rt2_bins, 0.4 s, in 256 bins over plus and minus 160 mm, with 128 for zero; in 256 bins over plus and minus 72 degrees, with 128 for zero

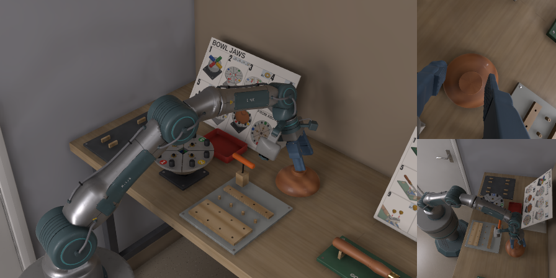R 435 -631 82, -16 -31 -94, -92 38 3, 66. Base. Camera -977 -443 1202, 81 6 -59, 6 -100 -1

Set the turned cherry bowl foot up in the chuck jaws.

0 128 127 104 128 128 128 68 128 128 128
